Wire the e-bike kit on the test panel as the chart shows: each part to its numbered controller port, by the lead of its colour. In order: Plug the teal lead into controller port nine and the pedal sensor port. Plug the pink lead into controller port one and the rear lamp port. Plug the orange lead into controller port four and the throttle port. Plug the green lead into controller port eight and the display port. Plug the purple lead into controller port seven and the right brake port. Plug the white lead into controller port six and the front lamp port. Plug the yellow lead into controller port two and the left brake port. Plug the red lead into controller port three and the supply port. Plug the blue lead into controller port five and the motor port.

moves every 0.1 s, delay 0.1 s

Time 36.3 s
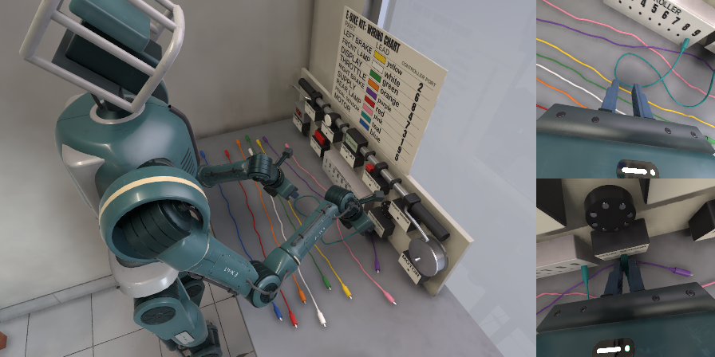C544 R578712415557579522536500407012e495683352 L520704443546582535560500420024e433692451

hold
hold
R499500500500500499515
R500500500500500499508
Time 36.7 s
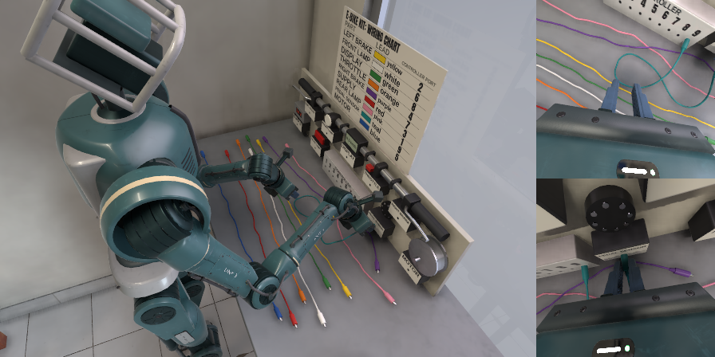C544 R578712414558578523536500407012e494684351 L520704443546582535560500420024e433692451

R500500500500500500500
R501499500 L500500502500499500500
R498496499 L500501513500496500500
R493492497 L500501525500492500500
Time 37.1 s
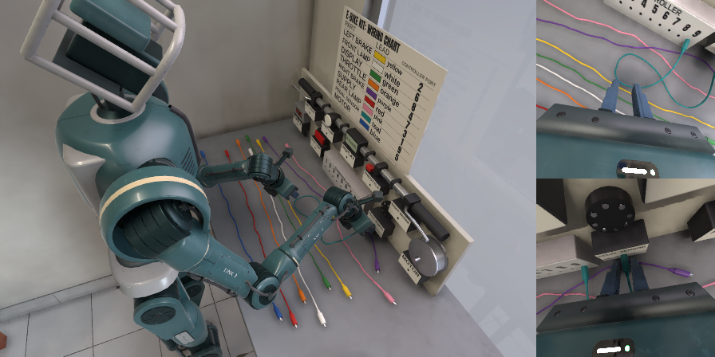C544 R578712414558578522536500407020e494684351 L520704443545582535561500420024e433692451

R488487495 L499502538500488500500
R486484493500499500505 L499502548500485500500e501498515
R489487487500494501500 L499503553500483500500e503497517
R492493482499490502500 L500503554500482500500
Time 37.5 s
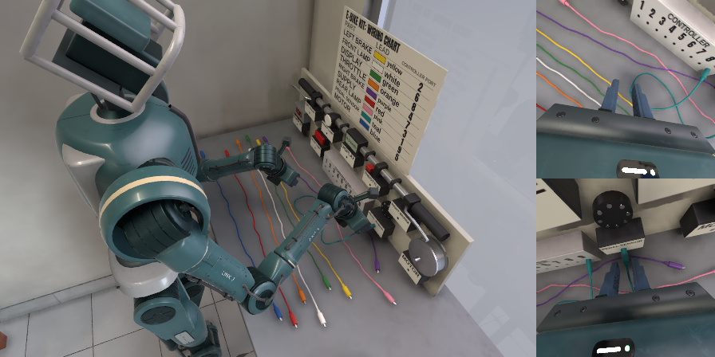C544 R574707413558578523537500407022e493685349 L520705458539582541572500431024e433692454

R495499479499487502500 L500504552500482500500
R497501479499486502500 L499504549501482499500
R498502480499486502500 L499505545501481499500
R499502481499486501504e505494472 L500506542500481500500
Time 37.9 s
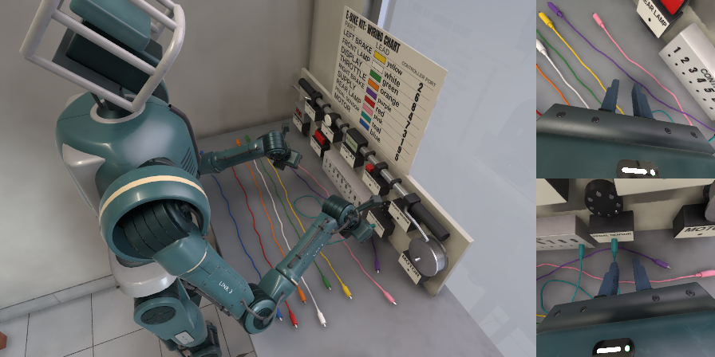C544 R571705405552580531552499415025e493685338 L519706480527582550588500452024e436691460

R500504481499486501500 L500507538500482500500
R502506481499487501500 L500507535501482500500
R504507483498487500500 L500507532501482500500
R505509484498486500500 L500507530500482500500
